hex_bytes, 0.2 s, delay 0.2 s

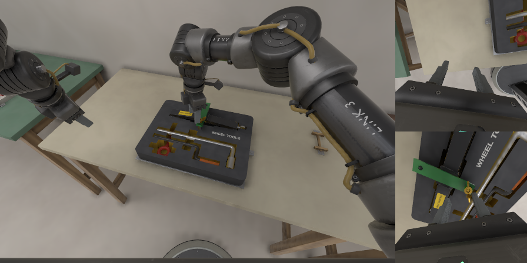R -12 474 476, 0 100 0, 36 0 -93, 50. L -360 374 371, -6 93 37, 74 29 -61, 58. Base. Head 0 50. Camera 594, 0 77 64, 100 0 0

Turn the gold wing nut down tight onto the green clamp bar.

8817A17FE7FF8076778C0800800800800800800794800800800800800
